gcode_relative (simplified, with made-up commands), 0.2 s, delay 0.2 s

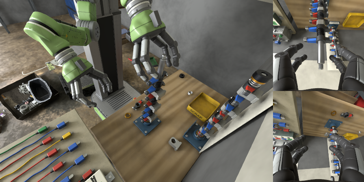R 408 -340 927, 65 17 -74, -26 96 0, 64, tips 19 -40 147, 18 40 147, -18 39 147, -18 -40 147. L 543 -194 1063, 67 -1 -74, 2 100 0, 89, tips 19 54 146, 18 -50 147, -18 -42 147, -18 41 146. Base. Camera 693 -448 1285, -46 48 -75, 68 73 5

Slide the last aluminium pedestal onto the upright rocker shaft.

T1 G91 G1 X-0.4 Y-0.7 Z0.3 A0.0 B0.0 C0.0 S64.2
T2 G91 G1 X-18.6 Y37.4 Z-7.1 A-0.1 B0.1 C-6.2 S99.0
T2 M100 (thumb) 0.0 -2.0 0.0
